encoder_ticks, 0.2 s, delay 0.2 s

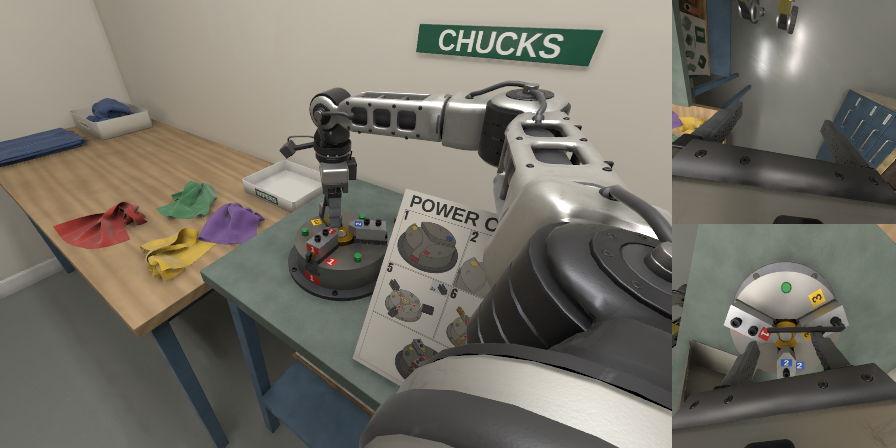R joints 99 76 -104 82 -88 85 -38, 430 -500 1003, 1 -1 -100, 69 -73 1, 72. L joints 154 38 -118 95 138 -102 50, 357 188 1307, 0 0 -100, 0 100 0, 110. Torso joints 469. Base. Head -53 36. Camera 93 -70 1359, 49 -65 -58, -79 -61 0
3175,2911,870,2978,1051,3019,1617,72,3799,2480,701,3127,3622,883,2613,110,469,0,0,2048,1449,2453

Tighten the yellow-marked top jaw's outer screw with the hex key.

3158,2765,850,2744,1104,3005,1450,72,3800,2479,701,3127,3622,883,2614,110,469,0,0,2048,1450,2452
